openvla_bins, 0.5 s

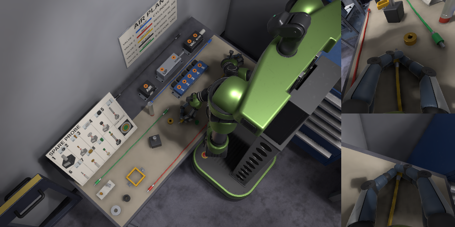R 392 -331 2086, 55 -46 69, 83 28 -48, 2, tips 0 -11 146, 12 0 143, -12 15 147. L 67 24 1960, -57 78 26, -55 -60 59, 0, tips 0 10 144, 12 2 144, -12 -16 148. Base. Camera 1862, -2 -35 -94

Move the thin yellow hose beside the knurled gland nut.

128 128 128 128 128 128 48 128 120 128 128 141 131 128 133 128 128 128 128 128 128 128 45 128 136 129 128 112 130 128 124 127 128 128 128
